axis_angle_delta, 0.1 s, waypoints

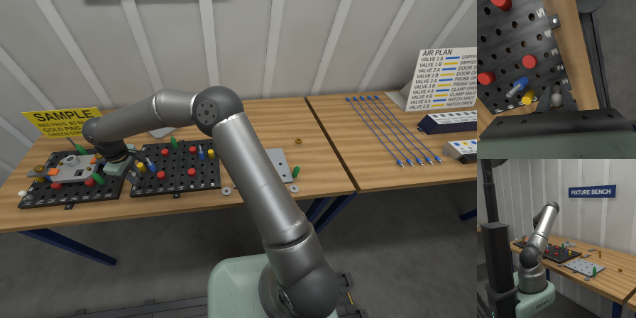R 430 466 86, -1 0 -100, -97 26 0, 20. Base. Camera 8 141 665, 62 -7 -78, -12 -99 0

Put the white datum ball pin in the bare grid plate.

position: 0.0 0.9 -2.8; rotation: 0.37 -0.86 -0.35 0.4; gripper: 0.0
